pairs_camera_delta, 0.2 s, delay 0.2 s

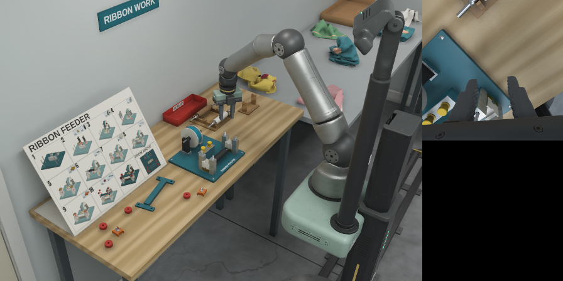R 64 -101 1949, -2 82 58, 94 -18 28, 36. Base. Camera 1174, 1 -81 -58

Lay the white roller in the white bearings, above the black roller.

position x=-17 y=-32 z=+108 rotation rx=-0.2 ry=+33.5 rz=+23.7
